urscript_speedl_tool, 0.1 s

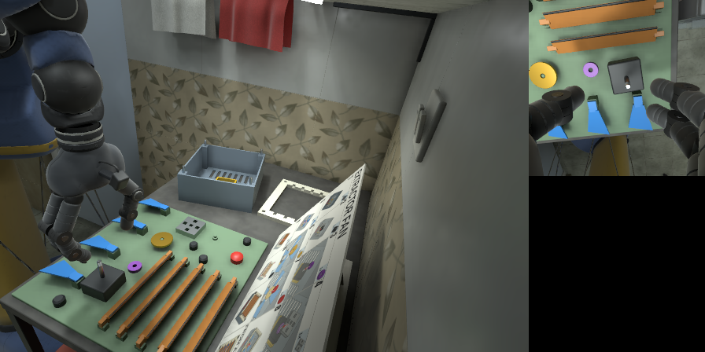R -249 382 401, 1 100 0, -54 0 -84, 68, tips 0 -46 176, 15 45 178, -15 45 178. Base. Camera 521, 6 50 86, 99 -11 0

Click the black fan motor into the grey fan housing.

speedl(in_tool([-0.014, 0.054, 0.067, 0.04, 0.03, -0.67]), a=5)
rq_move(140)
set_thumb([0.000, 0.000, 0.000])
set_index([0.000, 0.000, 0.000])
set_middle([0.000, 0.000, 0.000])
set_base([0.000, 0.000, 0.00])
